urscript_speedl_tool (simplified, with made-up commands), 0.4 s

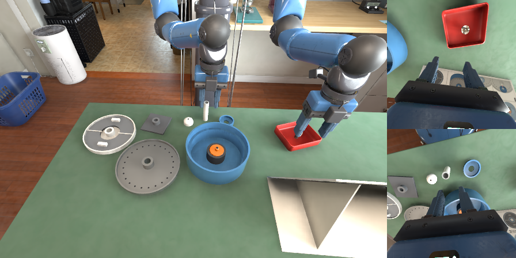R 53 409 498, 0 100 -1, 100 0 -5, 36. L 334 405 369, -1 100 0, 100 1 -6, 60. Base. Camera 524, 0 73 68, 100 -1 0

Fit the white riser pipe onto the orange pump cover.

right: speedl(in_tool([0.079, -0.015, -0.008, 0.00, 0.00, 0.00]), a=5)
right: rq_move(158)
left: speedl(in_tool([0.000, 0.000, 0.000, 0.00, 0.00, 0.00]), a=5)
left: rq_move(93)
set_base([0.000, 0.000, 0.000])
